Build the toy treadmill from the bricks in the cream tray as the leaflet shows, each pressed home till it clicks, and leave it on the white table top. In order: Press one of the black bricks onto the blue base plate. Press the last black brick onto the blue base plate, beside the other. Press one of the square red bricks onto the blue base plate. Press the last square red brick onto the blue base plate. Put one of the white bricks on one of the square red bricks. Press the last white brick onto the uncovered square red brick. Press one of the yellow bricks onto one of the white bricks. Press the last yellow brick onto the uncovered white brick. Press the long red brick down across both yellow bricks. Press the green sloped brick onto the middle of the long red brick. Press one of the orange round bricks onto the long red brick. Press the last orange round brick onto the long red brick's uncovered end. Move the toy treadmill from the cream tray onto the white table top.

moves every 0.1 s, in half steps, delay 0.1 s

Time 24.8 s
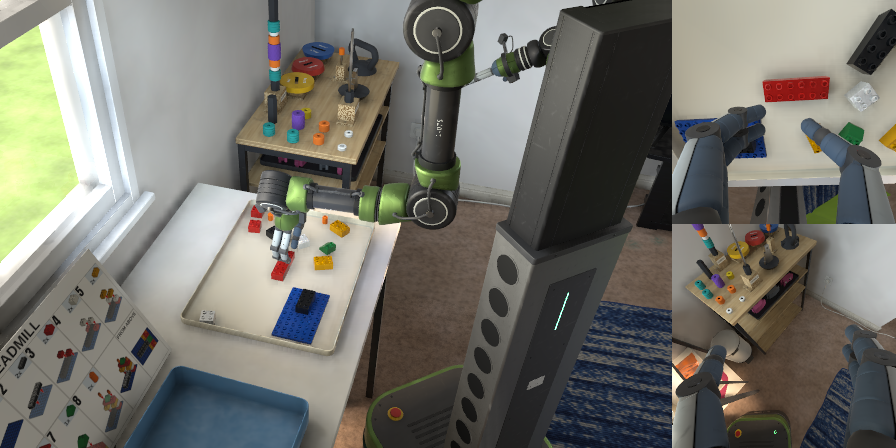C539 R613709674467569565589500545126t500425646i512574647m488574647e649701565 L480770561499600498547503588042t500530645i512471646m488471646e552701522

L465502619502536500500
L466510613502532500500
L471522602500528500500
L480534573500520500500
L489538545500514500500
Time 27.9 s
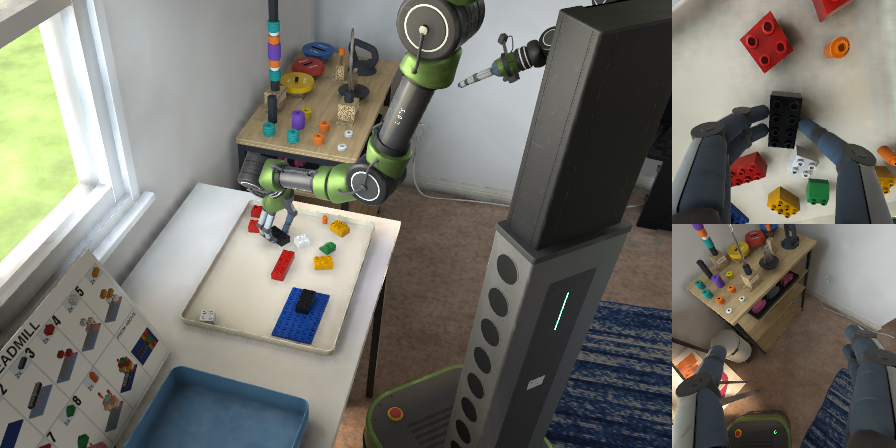C539 R613709674467569565589500545126t500425646i512574647m488574647e648701565 L472785590498600499571502570029t500524646i512477647m488477647e529698535

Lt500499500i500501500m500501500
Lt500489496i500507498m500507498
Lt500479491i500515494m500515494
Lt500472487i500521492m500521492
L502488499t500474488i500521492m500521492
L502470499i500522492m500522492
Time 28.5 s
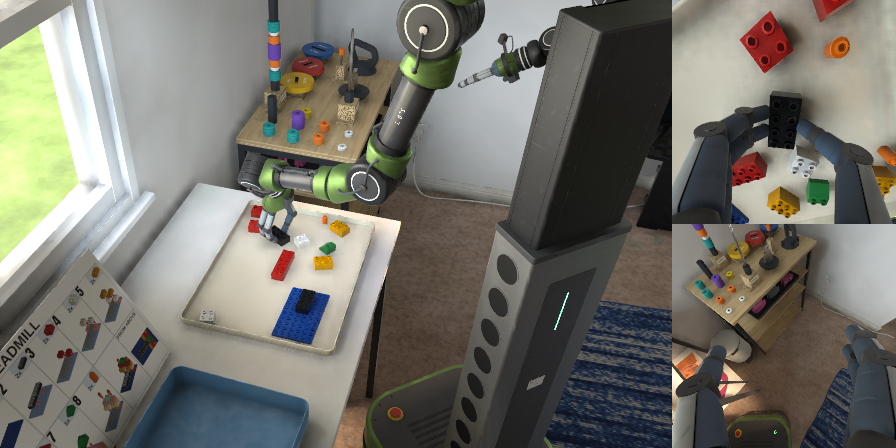C539 R613709674467569565589500545126t500425646i512574647m488574647e648701565 L472785590498600499571502570025t500521644i512478646m488478646e529698535

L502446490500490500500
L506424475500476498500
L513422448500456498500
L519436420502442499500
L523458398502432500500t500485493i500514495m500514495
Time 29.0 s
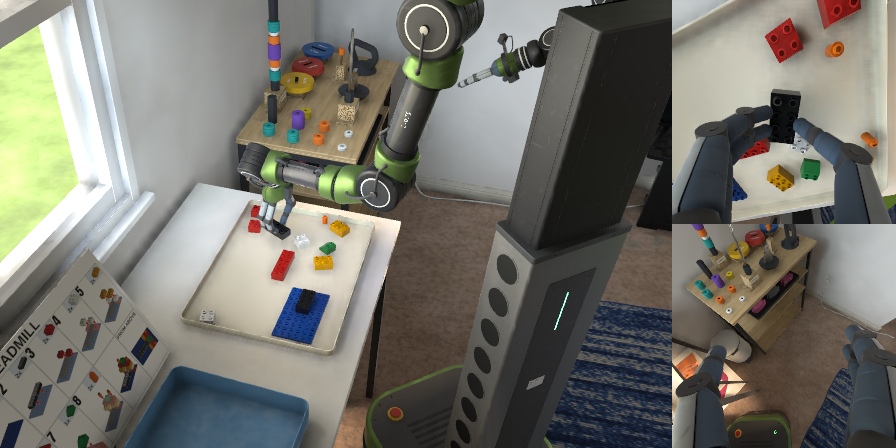C539 R612709674467569565589500545126t500425646i512574647m488574647e648701565 L473772585499600499558502581000t500503637i512493641m488493641e539700528

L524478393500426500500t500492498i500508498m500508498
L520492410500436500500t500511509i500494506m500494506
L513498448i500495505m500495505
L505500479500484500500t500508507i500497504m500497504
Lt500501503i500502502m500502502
